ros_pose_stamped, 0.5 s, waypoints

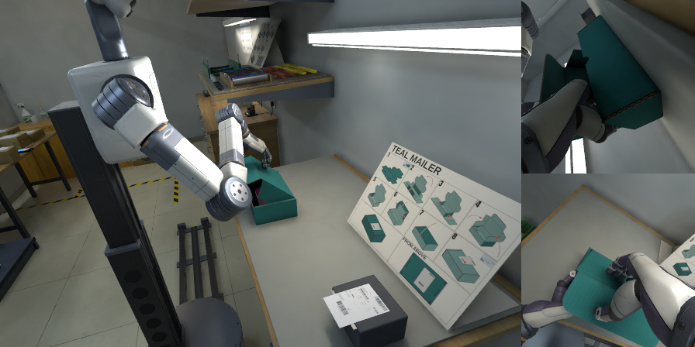R 403 20 1085, -20 18 -96, 98 -4 -21, 69, tips 15 5 124, 21 89 125, 4 90 125, -13 89 122, -27 87 110. L 433 69 1003, 100 2 -8, -2 100 -3, 1, tips 16 -28 123, 20 -44 123, 5 -44 124, -12 -47 122, -28 -49 110. Base. Camera 223 -959 1540, 18 87 -45, 96 -26 -11
right_pose: {position: {x: 0.4025, y: 0.0200, z: 1.0850}, orientation: {x: -0.720, y: -0.681, z: 0.011, w: 0.133}}
right_gripper: {position: 0.0694}
right_thumb: {thumb_x: 0.0149, thumb_y: 0.0047, thumb_z: 0.1242}
right_index: {index_x: 0.0210, index_y: 0.0886, index_z: 0.1254}
right_middle: {middle_x: 0.0042, middle_y: 0.0897, middle_z: 0.1254}
right_ring: {ring_x: -0.0126, ring_y: 0.0888, ring_z: 0.1219}
right_little: {little_x: -0.0269, little_y: 0.0869, little_z: 0.1098}
left_pose: {position: {x: 0.4328, y: 0.0689, z: 1.0030}, orientation: {x: -0.019, y: 0.735, z: -0.006, w: 0.678}}
left_gripper: {position: 0.0008}
left_thumb: {thumb_x: 0.0159, thumb_y: -0.0279, thumb_z: 0.1234}
left_index: {index_x: 0.0198, index_y: -0.0438, index_z: 0.1228}
left_middle: {middle_x: 0.0050, middle_y: -0.0437, middle_z: 0.1237}
left_ring: {ring_x: -0.0123, ring_y: -0.0470, ring_z: 0.1218}
left_little: {little_x: -0.0275, little_y: -0.0486, little_z: 0.1096}
base: {forward: 0.0000, left: 0.0000, turn_left: 0.000}

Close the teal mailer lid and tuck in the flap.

right_pose: {position: {x: 0.4009, y: 0.0203, z: 1.0817}, orientation: {x: -0.718, y: -0.683, z: 0.014, w: 0.137}}
right_gripper: {position: 0.0680}
right_thumb: {thumb_x: 0.0147, thumb_y: 0.0046, thumb_z: 0.1243}
right_index: {index_x: 0.0210, index_y: 0.0884, index_z: 0.1253}
right_middle: {middle_x: 0.0033, middle_y: 0.0870, middle_z: 0.1253}
right_ring: {ring_x: -0.0125, ring_y: 0.0890, ring_z: 0.1219}
right_little: {little_x: -0.0273, little_y: 0.0899, little_z: 0.1088}
left_pose: {position: {x: 0.4344, y: 0.0685, z: 1.0028}, orientation: {x: -0.019, y: 0.733, z: -0.007, w: 0.680}}
left_gripper: {position: 0.0300}
left_thumb: {thumb_x: 0.0147, thumb_y: -0.0181, thumb_z: 0.1245}
left_index: {index_x: 0.0206, index_y: -0.0638, index_z: 0.1255}
left_middle: {middle_x: 0.0043, middle_y: -0.0640, middle_z: 0.1252}
left_ring: {ring_x: -0.0123, ring_y: -0.0634, ring_z: 0.1212}
left_little: {little_x: -0.0276, little_y: -0.0660, little_z: 0.1095}
base: {forward: 0.0000, left: -0.0003, turn_left: 0.000}
